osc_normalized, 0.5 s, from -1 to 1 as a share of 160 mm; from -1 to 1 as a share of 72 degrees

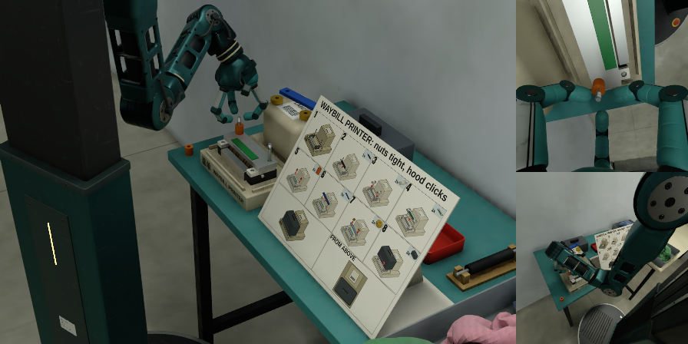R 379 -12 122, 0 0 -100, -36 93 0, 32, tips 0 -24 136, 21 12 136, -21 12 136. Base. Camera -843 -955 994, 68 49 -55, 59 -81 0

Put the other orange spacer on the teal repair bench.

[0.013, -0.031, -0.141, 0.000, -0.002, -0.007, 0.57, 0.000, 0.000, 0.000, 0.000, 0.000, 0.000, 0.000, 0.000, 0.000, 0.000, 0.000, 0.000]
